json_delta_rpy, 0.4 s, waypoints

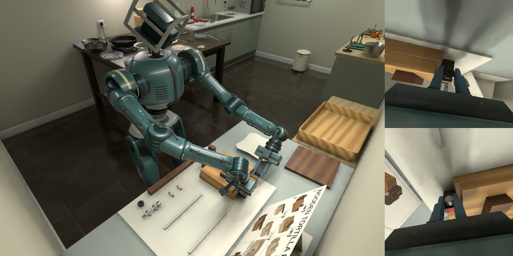R 604 -52 58, -2 33 -94, -100 -4 0, 21. L 600 87 53, 2 -71 -70, 100 3 0, 26. Base. Camera 868 -632 824, -56 59 -59, 72 69 1

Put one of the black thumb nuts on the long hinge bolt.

{"right": {"position": {"x": -0.2, "y": 0.9, "z": 0.1}, "rotation": {"roll": 0.2, "pitch": 0.1, "yaw": 0.2}, "grip": 0.10}, "left": {"position": {"x": 0.1, "y": -5.0, "z": -0.2}, "grip": 0.00}, "base": {"forward": -0.1, "left": 0.1, "turn_left": 0.0}}
